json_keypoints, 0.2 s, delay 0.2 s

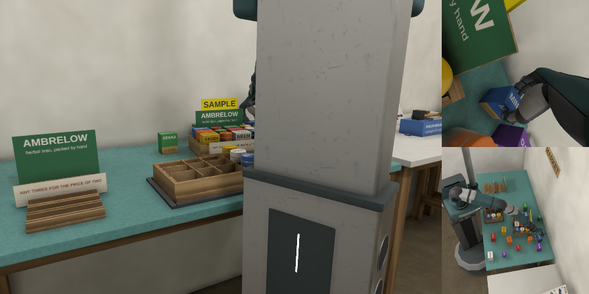R 505 562 71, 39 -7 -92, 17 99 0, 43, tips 15 16 125, 21 75 125, 4 75 126. Base. Camera -667 -234 322, 74 62 -25, 64 -77 0
{"arm": {"points": [458.1, 570.3, 181.4, 500.0, 530.9, 71.4, 510.8, 593.2, 71.3], "thumb": [15.2, 16.3, 124.6], "index": [21.1, 74.6, 125.5], "middle": [4.1, 74.7, 125.6]}, "base": [0.0, 0.0, 0.000]}

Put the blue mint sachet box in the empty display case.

{"arm": {"points": [458.2, 570.4, 194.1, 501.4, 538.9, 84.1, 509.4, 585.5, 84.1], "thumb": [16.0, 26.0, 123.6], "index": [21.2, 70.6, 124.5], "middle": [4.1, 71.4, 125.0]}, "base": [-0.1, 0.0, -0.001]}
